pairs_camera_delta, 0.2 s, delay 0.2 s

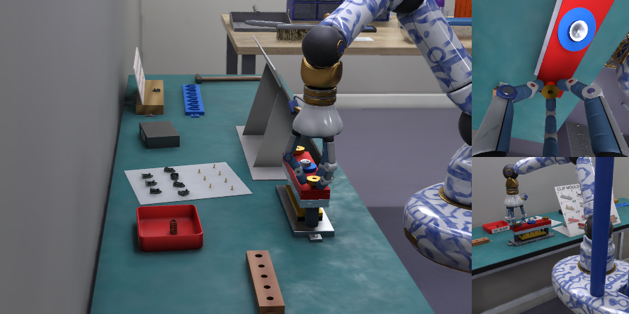R 149 39 1419, -2 94 34, 100 5 -5, 26, tips 0 -21 147, 18 10 146, -18 11 147. Base. Camera 623, 2 -94 -34

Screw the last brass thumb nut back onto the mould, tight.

position x=+0 y=+0 z=+0 rotation rx=-1.3 ry=+52.1 rz=+18.6 grip=-17 thumb thumb_x=+0 thumb_y=+11 thumb_z=-5 index index_x=-15 index_y=-9 index_z=-7 middle middle_x=+15 middle_y=-10 middle_z=-7 | base forward=+0 left=+0 turn_left=+0.0
